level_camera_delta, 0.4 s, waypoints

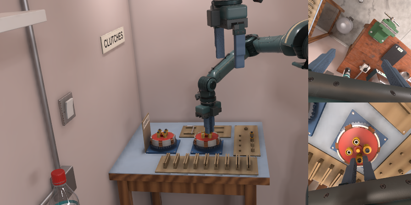R 182 637 1485, 0 100 0, 80 -1 59, 16. L 158 186 850, 0 100 0, 18 0 -98, 110. Base. Camera 724, -3 31 95, 100 9 0

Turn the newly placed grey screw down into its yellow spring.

R500501500499389500500 L500500500
